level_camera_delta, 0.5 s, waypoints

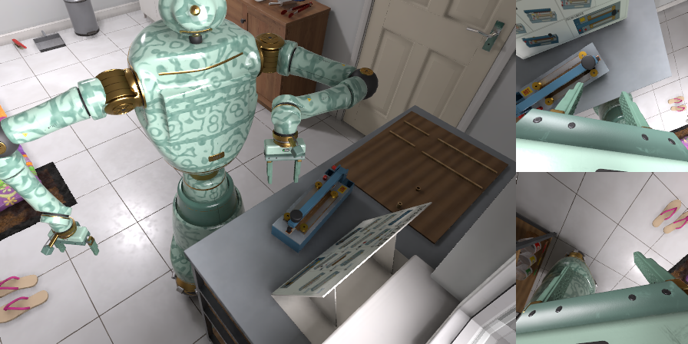R -593 1116 640, 0 100 0, -100 0 8, 110. L 99 774 692, 2 96 -27, -100 0 -9, 66. Base. Camera 1798, 2 73 68, 100 -3 0

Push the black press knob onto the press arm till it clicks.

R500500500 L498501501501500500500
